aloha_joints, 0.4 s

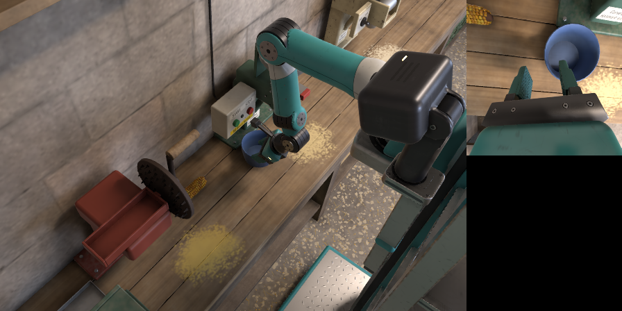R joints 0 84 119 -2 -61 161, 604 -93 130, 60 2 -80, 25 -95 17, 49. Torso joints 800. Camera 120 643 1237, 39 -47 -79, -77 -64 1
[-0.005, 1.470, 2.084, -0.029, -1.056, 2.812, 0.52, 0.800]

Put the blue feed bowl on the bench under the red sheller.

[0.008, 1.553, 1.942, -0.041, -0.999, 2.792, 0.44, 0.800]
